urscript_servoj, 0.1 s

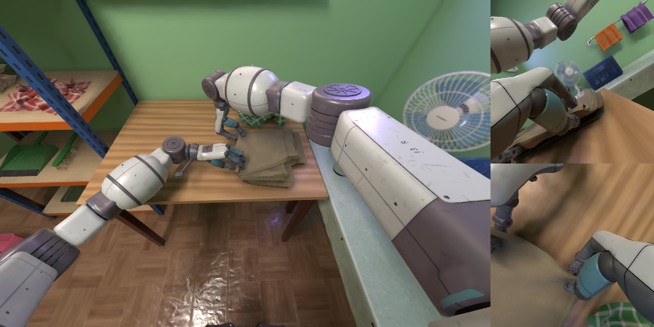R joints 106 3 -95 53 79 -86 -39, 825 29 817, 0 -72 -69, 0 69 -72, 3, tips 22 41 153, 31 64 155, 6 65 154. L joints 57 39 -44 92 129 -55 -85, 648 27 818, 1 -72 -70, 0 70 -72, 4, tips 21 -45 153, 32 -68 155, 7 -69 155. Torso joints 436. Base. Head 0 52. Camera 211 0 1384, 62 0 -78, 0 -100 0
servoj([1.8554, 0.0565, -1.6558, 0.9191, 1.3715, -1.4990, -0.6774]) # right
rq_move(248) # right
set_thumb([0.022, 0.041, 0.153]) # right
set_index([0.031, 0.064, 0.155]) # right
set_middle([0.006, 0.065, 0.154]) # right
servoj([0.9990, 0.6818, -0.7727, 1.6075, 2.2484, -0.9675, -1.4898]) # left
rq_move(247) # left
set_thumb([0.021, -0.045, 0.153]) # left
set_index([0.032, -0.068, 0.155]) # left
set_middle([0.007, -0.069, 0.155]) # left
set_torso([0.436])
set_base([0.000, 0.000, 0.0000])
set_head([0.0005, 0.9016])

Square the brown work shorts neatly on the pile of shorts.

servoj([1.8557, 0.0573, -1.6549, 0.9168, 1.3720, -1.4985, -0.6811]) # right
rq_move(255) # right
set_thumb([0.025, 0.079, 0.137]) # right
set_index([0.028, 0.040, 0.142]) # right
set_middle([0.007, 0.053, 0.148]) # right
servoj([1.0012, 0.6804, -0.7768, 1.6088, 2.2431, -0.9665, -1.4855]) # left
rq_move(254) # left
set_thumb([0.026, -0.080, 0.138]) # left
set_index([0.029, -0.047, 0.144]) # left
set_middle([0.007, -0.055, 0.148]) # left
set_base([0.000, 0.000, -0.0002])
